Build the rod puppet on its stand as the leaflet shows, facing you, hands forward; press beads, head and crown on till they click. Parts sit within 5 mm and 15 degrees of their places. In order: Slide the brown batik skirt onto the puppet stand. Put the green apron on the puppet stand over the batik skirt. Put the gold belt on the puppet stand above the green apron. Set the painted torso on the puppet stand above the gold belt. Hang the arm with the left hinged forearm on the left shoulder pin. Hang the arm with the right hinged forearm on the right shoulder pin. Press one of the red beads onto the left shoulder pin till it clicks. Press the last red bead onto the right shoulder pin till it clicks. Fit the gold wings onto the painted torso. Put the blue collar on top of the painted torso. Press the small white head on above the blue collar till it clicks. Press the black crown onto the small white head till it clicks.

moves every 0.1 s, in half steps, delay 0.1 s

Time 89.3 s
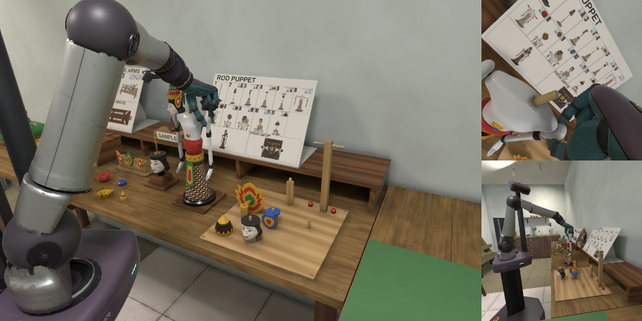C525 R474574488525596490552496585009t515530624i516564625m507545563r490543556l478542551e451505381

hold
hold
Rt501508498i501493498
Rt501500500i500499500
Rt500498500i500502500
Rt500496500i500504500
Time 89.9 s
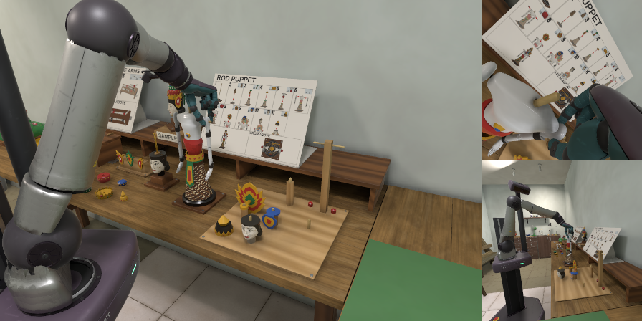C525 R473574488525596490552496585011t516529624i516565625m507545563r490543556l478542551e452505381

Ri500503500
Rt500497500m500500501r500500501l500500501
Rt500498500m500499505r500499502l501499504
Rt500498500i500501500m500500506r500498506l500499503
R496490498i499501500m500500506r500499504l501498505
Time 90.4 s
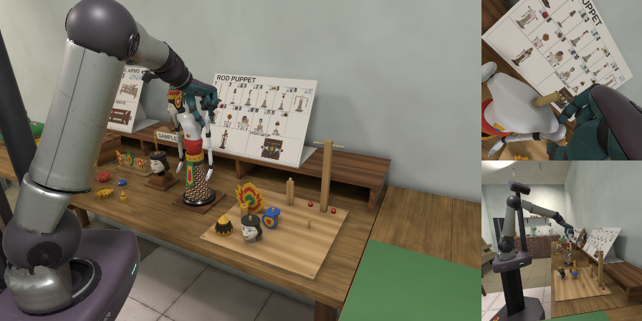C525 R473574488525596490552496585016t515525624i516569625m507544565r490542557l478541552e452505381

R493476501i499501500m499500506l500500503
R499460496501502501500t500502500i500499500m499499505r500499505l501499504
R516450485504504504500t501507499i501493499m500500501r500499503l501499502
R544444468507506507500t500502500i500498500m500500501r500500503l501499502e501492460
R572444452510508510500t500507499i500493499m500500499r500501500l500500499
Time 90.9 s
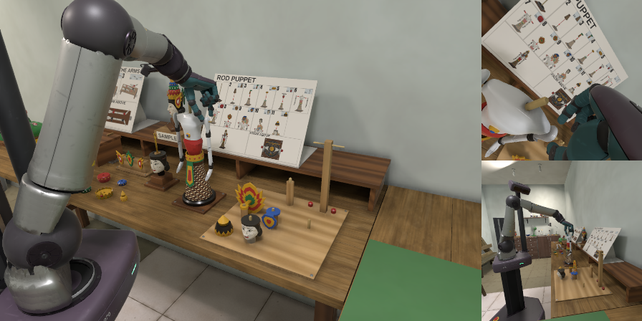C525 R475568487523597491553495585012t516528623i516566625m506543573r490540565l479539559e450504377

R594454440509508513500t499500500i499499500m500500501r500500501l500500501
R607470433511508515500t499497501i499502501m500500501
R611488432511508515500
R611506432512508513500e534512449
R611524434512508513500t500499500i500501500e547520451
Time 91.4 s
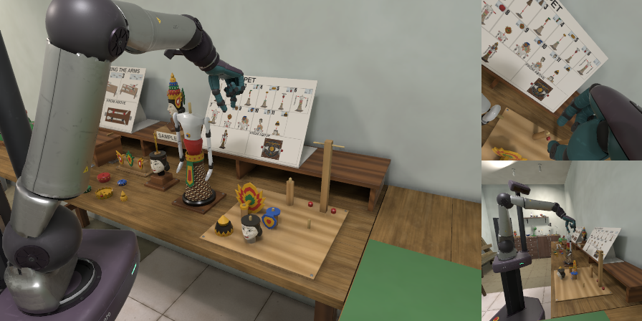C525 R494561475514599497558495581013t515527624i515567626m506543574r490540566l479539560e452503367

R608540437511506515500e557528455
R607550441511506515500e561536460
R602558445511506515500e565542461
R599566448511506512500e569550463
R598572452511504512500e572556466
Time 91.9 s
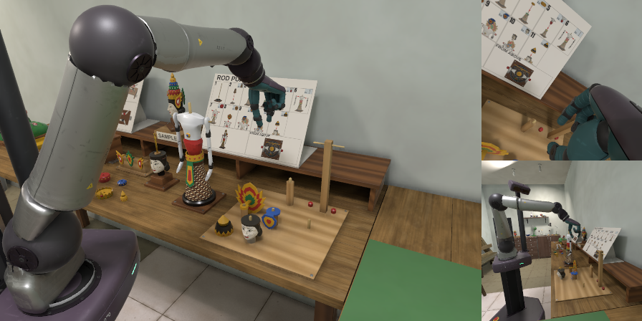C525 R518569463503600505563495578015t515526624i515568626m506543574r490540566l479539560e464510357

R595578455511504512500e573564470
R593582459509502513500
R589586466509502513500
R589590472509502513500
R586594477509502513500
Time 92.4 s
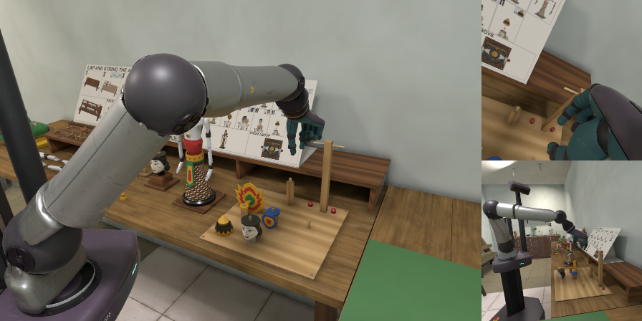C525 R541589454491599513565496576015t515526624i515568626m506543574r490540566l479539560e484528350

R584598484508500512500
R579600497508500512500
R575604510507500510500
R566604526507500510500e555616542
R557604540507498510500e548618557
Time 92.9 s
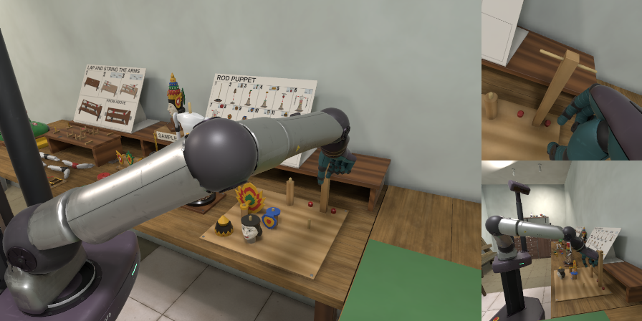C525 R558609453482597518566498575015t515526624i515568626m506543574r490540566l479539560e496546352

R545600548507498510500
R534594553505498509500
R520578547503498506500
R510558534503498503500
R504536519
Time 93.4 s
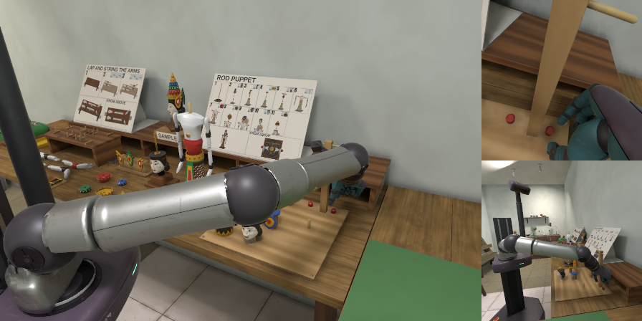C525 R567631463474594522564500577015t515526624i515568626m506543574r490540566l479539560e503569367

R500516506
hold
R497498500500500500500
R499498499
hold
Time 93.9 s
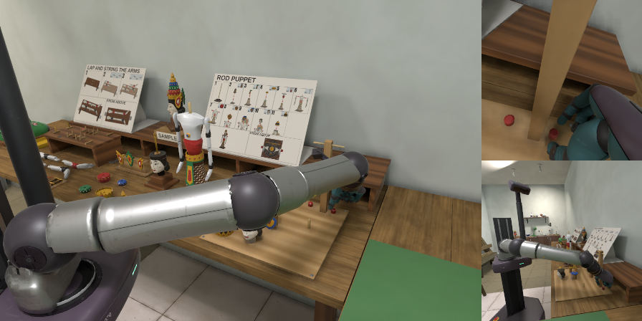C525 R568636466474594522564500577015t515526624i515568626m506543574r490540566l479539560e504573370

hold
R500514506
R504530513
R504540513
R501534507
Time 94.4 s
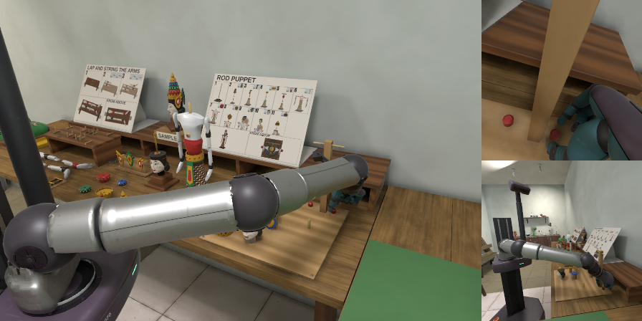C525 R569640468473594522564500577015t515526624i515568626m506543574r490540566l479539560e504577373

R499520501
hold
hold
Rt500505500i500494500
hold
Rt500505500i500494500
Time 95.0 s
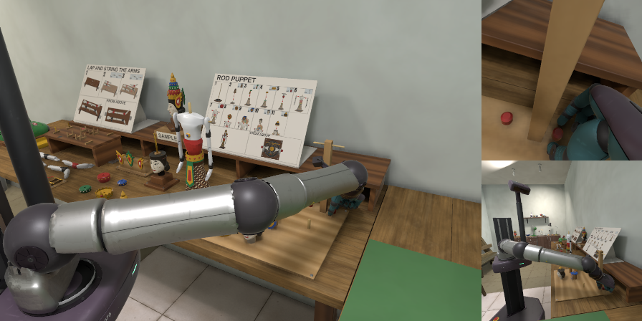C525 R569643468473594522564500577014t515526624i515567626m506543574r490540566l479539560e504578374

Rt500504500i501493500
Rt500504500i501493500
Rt500504500i501493499
R497500497t500503499
Rt500507498i501491497m500500498r500500498l500500498
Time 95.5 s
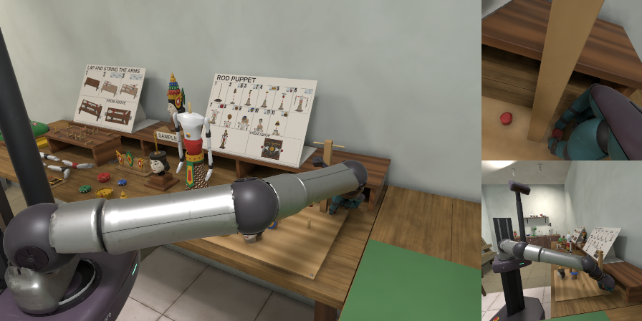C525 R569643468474594522564500577005t515532625i516559627m506543574r490540566l479539560e504578374

Rt501510497i502489496m500500497r500500497l501500497
Rm500500497r500500497
Rm500500497r500500497l501501497
Rm500500497r500500497
hold
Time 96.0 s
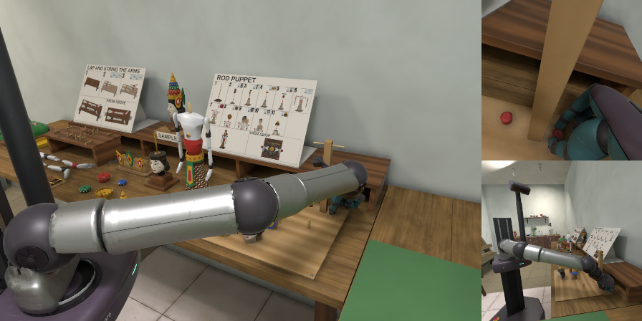C525 R569643468473594522564500577004t516532624i516558626m506543570r490540562l479539556e504578374

Rm500500497r500501497l500500498
R497496497
R497484497m500500497r500501497l500501498
R499466493499500499500t501508498i501492497m500500497l500501498
R499444479496498496500t500505498i500495498m500501498r500501499
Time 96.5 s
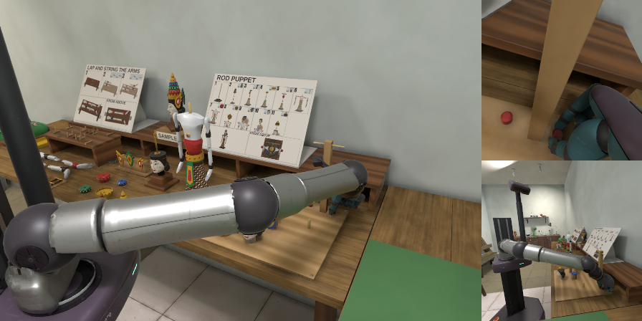C525 R569642468473594522564500577004t516532624i516558626m506544566r490541558l479540553e504578373

R497428459493498493500t500504499i500496499m500501500r500501500l500501500e499450460
R488410440490498490500m500500502r500501502l500500502
R474398431489498488500t501505499i501495499r500500502
R454394433488496487500t501506498i501493498
R435396443486496485500t501507498l501500500
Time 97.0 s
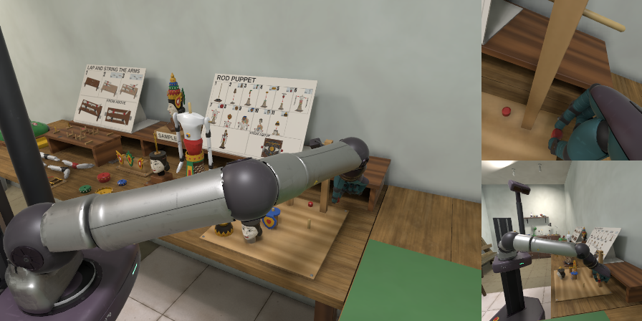C525 R567624457480597516563501578005t516532624i516559626m506544566r490542559l478541554e503564363

R415402459486496485500t500508498i501492497m500500499r499501499l501500499
R400408473485496484500t500509498i501491497m500501498r499501498l500501498
R390418485485496484500t501510497i502490496r500501498e430384475
R384424493484496482500m500501498r500501498e423390487
R380430503484496482500i501491497l500500499e415394503
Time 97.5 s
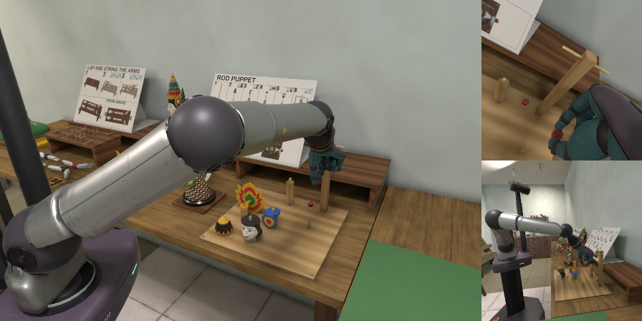C525 R548604449492600505561501579005t515532624i516558625m507545564r490543557l478542552e490536352

R377434509484496482500
R375438516482494481500
R372440518482494481500
R372444524484496480500
R372446527482496478500e394434536
